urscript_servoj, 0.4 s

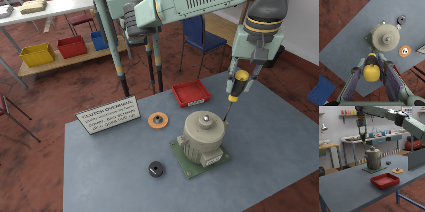R joints 11 119 -90 48 -68 109 77, 817 171 331, 0 0 -100, -59 -80 0, 31. Torso joints 617. Base. Camera 1074 -124 628, -66 16 -74, 32 95 -8
servoj([0.1916, 2.0751, -1.5715, 0.8434, -1.1807, 1.8996, 1.3523])
rq_move(190)
set_torso([0.617])
set_base([0.000, 0.000, 0.0000])

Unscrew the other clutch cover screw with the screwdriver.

servoj([0.1918, 2.0904, -1.6192, 0.8474, -1.1386, 1.8757, 1.9231])
rq_move(209)
